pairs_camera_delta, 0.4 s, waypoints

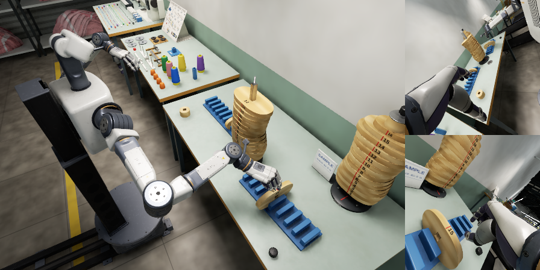R 280 206 968, 42 79 44, 79 -8 -61, 15, tips 15 26 125, 15 68 126, 6 43 74, -10 41 66, -22 39 59. L -420 -365 1381, 35 78 51, -80 -4 60, 96, tips 15 12 123, 21 -106 124, 4 -106 125, -13 -107 122, -28 -104 102. Base. Camera 998, -6 -72 -69

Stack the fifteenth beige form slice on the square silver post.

R: position x=+25 y=-3 z=+26 rotation rx=+20.5 ry=+11.1 rz=+18.2 grip=-1 thumb thumb_x=+0 thumb_y=+0 thumb_z=+0 index index_x=+1 index_y=-1 index_z=+0 middle middle_x=+0 middle_y=+0 middle_z=+0 ring ring_x=+0 ring_y=+0 ring_z=-1 little little_x=+0 little_y=+0 little_z=+0 | L: position x=+0 y=+0 z=+0 | base forward=+0 left=+0 turn_left=+0.0
